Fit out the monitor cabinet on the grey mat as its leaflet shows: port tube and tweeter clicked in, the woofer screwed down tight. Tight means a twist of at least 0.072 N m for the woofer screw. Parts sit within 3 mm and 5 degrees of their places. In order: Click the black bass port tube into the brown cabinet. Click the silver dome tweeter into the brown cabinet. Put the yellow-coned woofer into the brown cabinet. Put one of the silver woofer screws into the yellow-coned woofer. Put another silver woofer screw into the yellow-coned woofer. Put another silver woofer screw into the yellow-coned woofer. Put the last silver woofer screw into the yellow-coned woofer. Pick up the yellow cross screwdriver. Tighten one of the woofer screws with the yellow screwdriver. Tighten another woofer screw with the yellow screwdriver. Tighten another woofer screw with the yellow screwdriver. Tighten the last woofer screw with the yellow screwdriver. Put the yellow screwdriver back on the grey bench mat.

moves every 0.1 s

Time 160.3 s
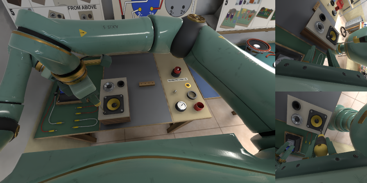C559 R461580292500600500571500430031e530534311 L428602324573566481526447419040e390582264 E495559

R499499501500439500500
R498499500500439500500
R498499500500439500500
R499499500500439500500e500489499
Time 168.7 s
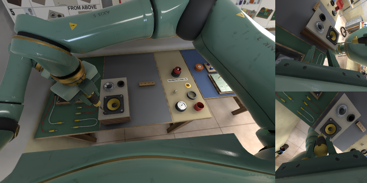C559 R460582292500600500559500581031e530522310 L428602324573566481526447419040e390582264 E495559

R503501501499560500500
R502501500499557499500e501515502
R502501499500543499500
R502501499500527499500
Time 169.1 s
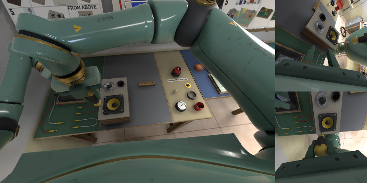C559 R460582292500600501597500523031e530527310 L428602324573566481526447419040e390582264 E495559

R502501499499518500500
R501501499499517500500
R501501499499517499500
R501501499499516499500
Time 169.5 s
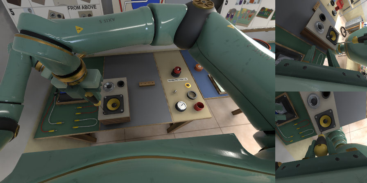C559 R460582292500600501600500500031e530528311 L428602324573566481526447419040e390582264 E495559

R501501498499516500500
R501501498500517500500
R501501498499517500500
R501501499499516500500
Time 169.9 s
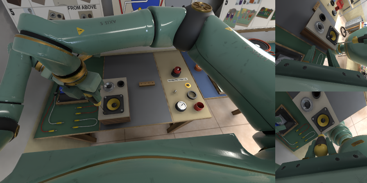C559 R461582292500600501596500473031e531530311 L428602324573566481526447419040e390582264 E495559

R501501499499516500500
R501501498499516500500
R501501498499517500500
R501501498499517500500
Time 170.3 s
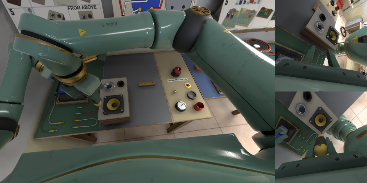C559 R461582292500600501586500450031e531531311 L428602324573566481526447419040e390582264 E495559

R501501498499516500500
R500501498499516500500
R500501498499516500500
R501501498499516500500e501510500
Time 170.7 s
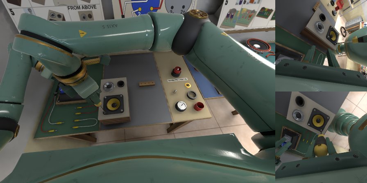C559 R461582292500600501574500433031e530533311 L428602324573566481526447419040e390582264 E495559

R501501498499517500500
R501501499499517500500
R500501498499516500500
R500501498499516500500
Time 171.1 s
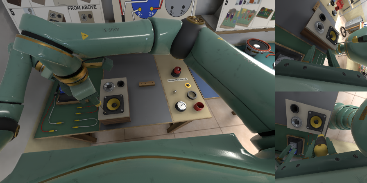C559 R461582292500600501552500415031e530536311 L428602324573566481526447419040e390582264 E495559

R500501498499517500500
R500501498499517500500
R500501498500516500500
R500501498500516500500
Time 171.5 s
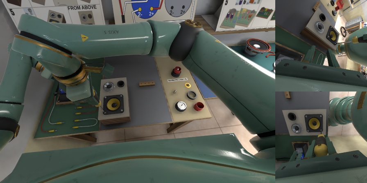C559 R461582292501600501532500405031e530537310 L428602324573566481526447419040e390582264 E495559

R501501499499516501500
R501501499499517501500
R500501498499517500500
R499501498500516500500
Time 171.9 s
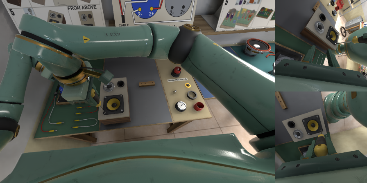C559 R461582291501600500505500400031e530539310 L428602324573566481526447419040e390582264 E495559

R500501498500516500500
R500501499499515501500
R500501499499510501500
hold
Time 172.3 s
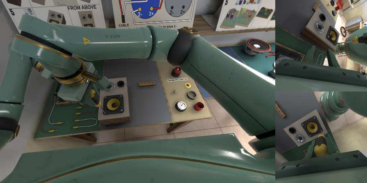C559 R461582291500600500488500401031e529541310 L428602324573566481526447419040e390582264 E495559

hold
R500497499
R500494499499496500500
R500494500499476500500
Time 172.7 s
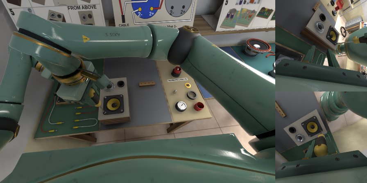C559 R461580291500600499492499400031e529540310 L428602324573566481526447419040e390582264 E495559

R500497501500455500500
R500499502500445501500e503487502
R500499501500443501500
R500500501500443500500
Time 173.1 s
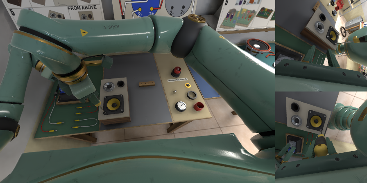C559 R461580292500600500566500425031e530535311 L428603324573566481526447419040e390582264 E495559

R499499501501443500500
R498499501500443500500
R498499500500443500500e499488499
R499499500500443500500
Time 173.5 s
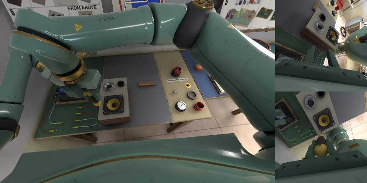C559 R460581292500600500600500498031e530528311 L428603324573566481526447419040e390582264 E495559

R499499499500443501500
R498499499500443501500
R498499499500443500500
R499499499500443500500
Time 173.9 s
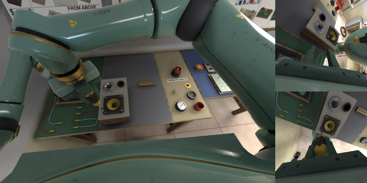C559 R460581292500600500568500573031e530523310 L428603324573566481526447419040e390582264 E495559

R500500498500443500500e498491498
R500500497500442500500
R500501498500446500500
R500501499500466500500
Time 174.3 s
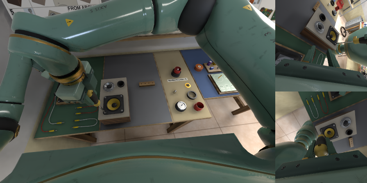C559 R460581291500600500496500600031e530519309 L428603324573566481526447419040e390582264 E495559

hold
R500499499500498500500
hold
hold
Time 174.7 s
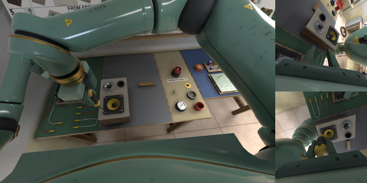C559 R459581291500600500492500600031e529518309 L428603324573566481526447419040e390582264 E495559

R500501500500507500500
R501502501500514500500
R501501501500517500500
R501500500500517500500
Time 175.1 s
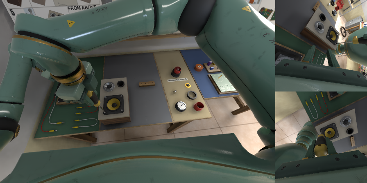C559 R459582292499600500508500600031e530519309 L428603324573566481526447419040e390582264 E495559

R501500500500517499500
R501500500500516499500
R501500500500516499500e500506501
R501500500500517499500
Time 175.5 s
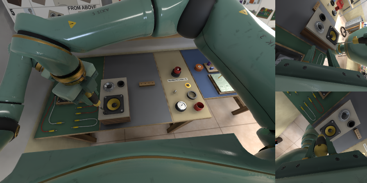C559 R460581292500600500535500594031e530520310 L428602324573566481526447419040e390582264 E495559

R501500500500517499500
R501500500500517500500
R501500499500517500500
R501500499500517499500
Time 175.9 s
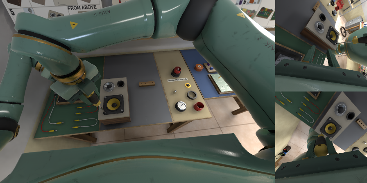C559 R460581292499600500555500584031e530522310 L428602324573566481526447419040e390582264 E495559

R501500500500516499500
R501500500500516499500
R501500500500517500500
R501500500500517500500
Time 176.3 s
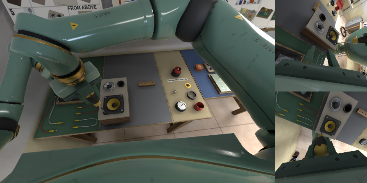C559 R460581292500600500575500566031e530523310 L428602324573566481526447419040e390582264 E495559

R501500500499517500500
R501500499500517499500
R501500499500516499500
R502500499500516500500
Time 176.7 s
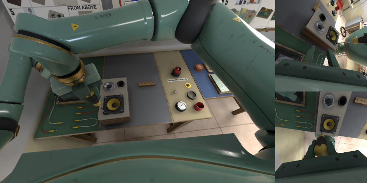C559 R460581292500600501589500545031e530524310 L428602324573566481526447419040e390582264 E495559

R502500500499517500500
R501500500499517500500
R501500499499517499500
R501500499500517499500e499507500
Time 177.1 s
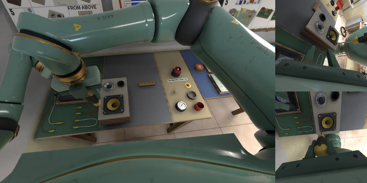C559 R460581292500600500598500521031e531526311 L428602324573566481526447419040e390582264 E495559

R501500499500517500500
R501500499499516500500
R501500499499516500500
R501500499499517500500
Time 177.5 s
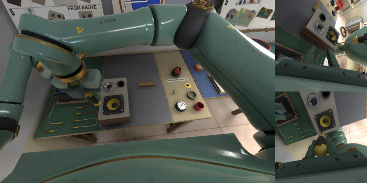C559 R460582292500600501600500497031e531528311 L428603324573566481526447419040e390582264 E495559

R501499499499517500500
R501499499499517500500
R501499499500517500500
R501499498500516500500
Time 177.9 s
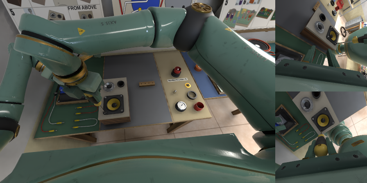C559 R461582292500600501596500473031e531530311 L428603324573566481526447419040e390582264 E495559

R501499499499512500500
R501499499499508500500
R500499499499507500500
R500499498499506500500
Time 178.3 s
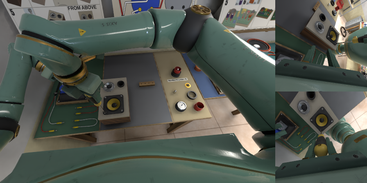C559 R461582292500600501592500461031e531531311 L428603324573566481526447419040e390582264 E495559

R500499499500499500500
hold
hold
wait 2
R501495499
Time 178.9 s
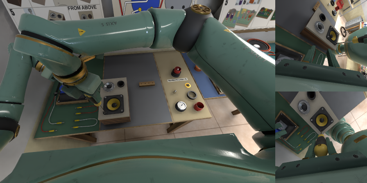C559 R461582292500600501593500463031e531531311 L428603324573566481526447419040e390582264 E495559

R501492499500497500500
R500491500500489500500
R500493500500481500500
R500493501500475500500
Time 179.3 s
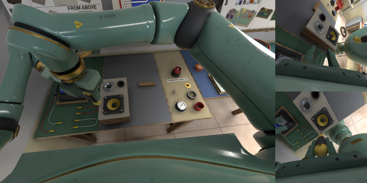C559 R461579292500600500596500473031e531528311 L428603324573566481526447419040e390582264 E495559

R500492502500469500500
R499491505500461500500
R499491507500453500500
R499492510500446500500
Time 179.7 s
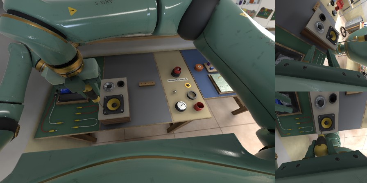C559 R461576294500600500595500532031e531521310 L428603324573566481526447419040e390582264 E495559

R499492512500442500500e501486498
R499493513500440500500e500488498
R498495514500440500500e500490498
R498496515500440500500
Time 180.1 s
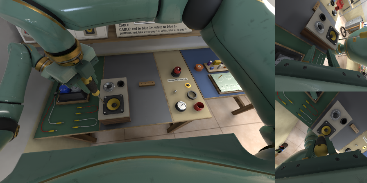C559 R460573299500600500547500588031e532516309 L428602324573566481526447419040e390582264 E495559

R498496516500439500500
R498497515500439500500
R499499514501440500500
R499501514500440500500
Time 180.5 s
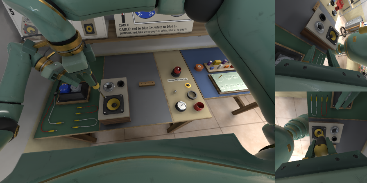C559 R459572306500600500452500588031e531511308 L428602324573566481526447419040e390582264 E495559

R499502513500440500500
R498505510500441500500
R499507507500444500500
R500507505500453500500
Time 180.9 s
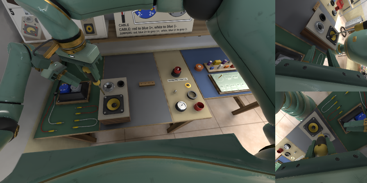C559 R458574311500600500402500522031e530511307 L428602324573566481526447419040e390582264 E495559

R500507502500465500500
R500507500501480500500
R500507499501491500500
R500504499500497500500
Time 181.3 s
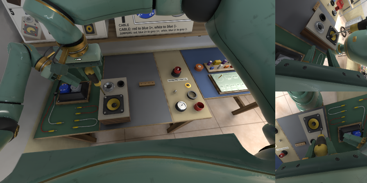C559 R458577312500600501401500487031e530512308 L428602324573566481526447419040e390582264 E495559

hold
hold
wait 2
R500501497
R500503495500499500500
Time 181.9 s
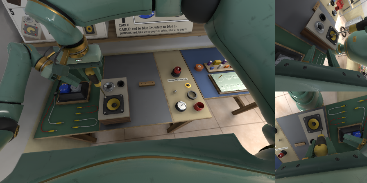C559 R458578311500600500401500487031e530512308 L428602324573566481526447419040e390582264 E495559

R501504496
R501504499
R501504500
R500504500
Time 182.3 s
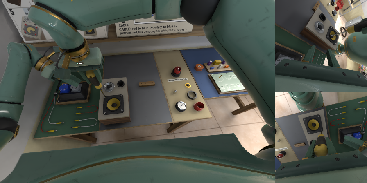C559 R458580310500600500401500486031e530513308 L428602324573566481526447419040e390582264 E495559

R500503499
hold
hold
hold
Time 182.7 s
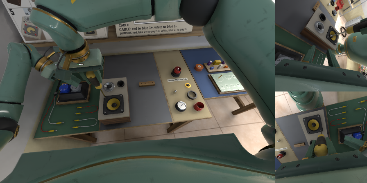C559 R458581310500600500401500486031e530513308 L428602324573566481526447419040e390582264 E495559

R499501500500525500500e499507501
R498502500500549500500
R498502501500560500500
R498502501500560500500
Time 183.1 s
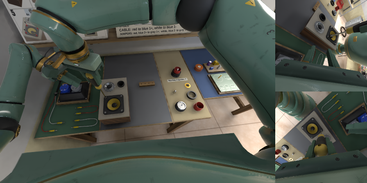C559 R458582311500600500405500530031e529517309 L428603324573566481526447419040e391582264 E495559

R499502502500561500500
R499502502500561500500
R500502502500561500500
R500502502500561500500e499510502
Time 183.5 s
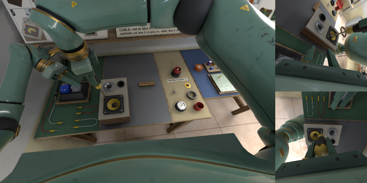C559 R457581312500600500473500596031e529519309 L428603324573566481526447419040e391582264 E495559

R500502502500561500500
R501502502500561500500
R502502502500561500500
R502502502500561500500
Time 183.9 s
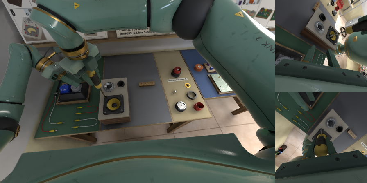C559 R457581313500600500557500582031e529522310 L428603324573566481526447419040e391582264 E495559

R502502501500561500500e503513503
R502502501500561500500
R503502501500561500500
R503502500500561501500
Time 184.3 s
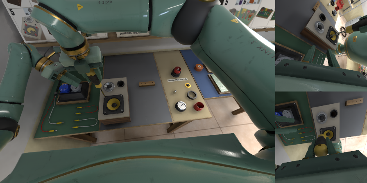C559 R458581313500600500598500519031e530525310 L428602324573566481526447419040e390582264 E495559

R503502499500560501500
R502502499500561500500e501516501
R501502499499561500500
R501502498500561501500
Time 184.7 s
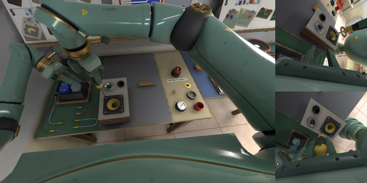C559 R458581313500600500577500437031e531531311 L428603324573566481526447419040e391582264 E495559

R501502498500561501500
R501502498500557501500
R500502499500536501500
R500502499500514501500
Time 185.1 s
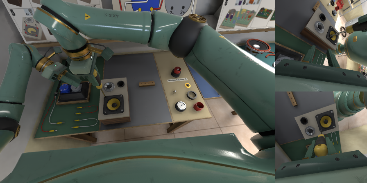C559 R459581312500600500503500400031e531535311 L428603324573566481526447419040e391582264 E495559

hold
hold
R500498500
R500496500500496500500
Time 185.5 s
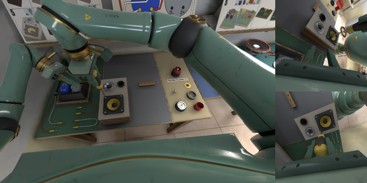C559 R459581312500600500501500400031e531535311 L428603324573566481526447419040e391582264 E495559

R500495501500475500500
R500497502500453501500
R500499502500442501500
R499499502500439500500e500490500
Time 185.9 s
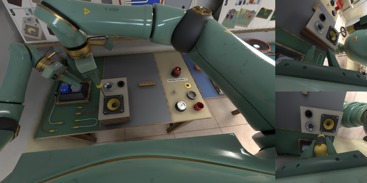C559 R459580313499600500545500411031e532531311 L428603324573566481526447419040e391582264 E495559

R498499501500439500500
R498499500500439500500
R498499500501439500500
R498499500500439500500
